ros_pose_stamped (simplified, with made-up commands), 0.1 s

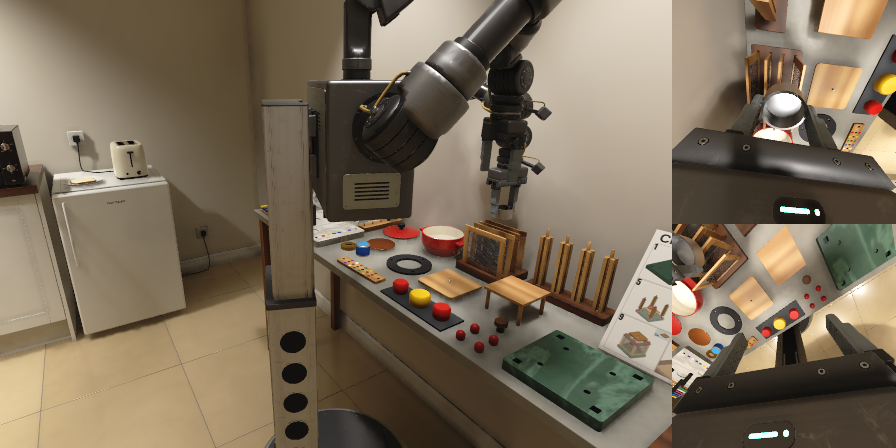R 382 -59 382, 0 0 -100, 0 -100 0, 110. L 521 117 229, 0 0 -100, -96 -27 0, 57. Base. Camera -152 -933 587, 16 93 -33, 99 -17 0
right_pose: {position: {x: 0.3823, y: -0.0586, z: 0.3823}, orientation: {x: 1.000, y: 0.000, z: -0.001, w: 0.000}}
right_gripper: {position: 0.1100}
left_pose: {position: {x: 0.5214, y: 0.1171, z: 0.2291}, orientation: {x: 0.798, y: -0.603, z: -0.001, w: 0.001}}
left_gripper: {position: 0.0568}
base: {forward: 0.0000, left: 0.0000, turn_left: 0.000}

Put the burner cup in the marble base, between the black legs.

right_pose: {position: {x: 0.3820, y: -0.0593, z: 0.3824}, orientation: {x: 1.000, y: 0.000, z: 0.000, w: 0.000}}
left_pose: {position: {x: 0.5211, y: 0.1164, z: 0.2297}, orientation: {x: 0.798, y: -0.602, z: 0.000, w: 0.001}}
left_gripper: {position: 0.0470}
base: {forward: -0.0001, left: 0.0000, turn_left: 0.088}
